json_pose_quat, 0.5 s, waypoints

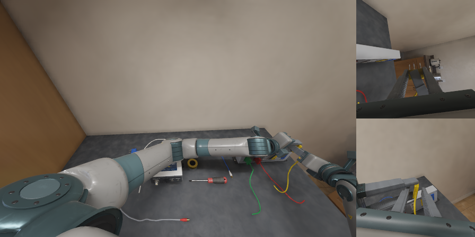R 719 -254 230, 89 25 -39, 13 -94 -31, 36. L 725 -243 235, 68 -66 -31, 16 -29 94, 44. Base. Head 29 38. Camera 132 40 694, 69 39 -61, 48 -87 0
{"right": {"position": [0.719, -0.254, 0.230], "rotation": [0.170, -0.833, 0.027, -0.526], "gripper": 0.036}, "left": {"position": [0.725, -0.243, 0.235], "rotation": [0.528, 0.762, 0.278, 0.253], "gripper": 0.044}, "base": [0.000, 0.000, 0.000], "head": [0.506, 0.655]}

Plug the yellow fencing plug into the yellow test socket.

{"right": {"gripper": 0.000}, "left": {"gripper": 0.034}}
